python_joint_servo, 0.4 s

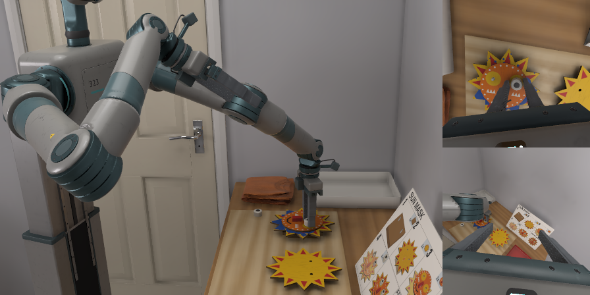R joints 81 37 -48 135 -109 88 39, 551 -60 590, 57 53 -63, 74 -67 12, 128. L joints 81 -17 124 83 -85 -53 143, 607 379 59, 0 0 -100, 54 -84 0, 38. Torso joints 890. Base. Camera 968 -1095 861, -39 86 -33, 92 40 -5
right.servo_j([1.415, 0.650, -0.830, 2.363, -1.907, 1.544, 0.684])
right.gripper.move(0.128)
left.servo_j([1.419, -0.300, 2.161, 1.445, -1.484, -0.924, 2.494])
left.gripper.move(0.038)
torso.move(0.890)
base.move(0.000, 0.000, 0.000)

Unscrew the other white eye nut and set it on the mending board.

right.servo_j([1.413, 0.650, -0.831, 2.364, -1.908, 1.543, 0.684])
left.servo_j([1.400, -0.310, 2.124, 1.444, -1.459, -0.958, 1.486])
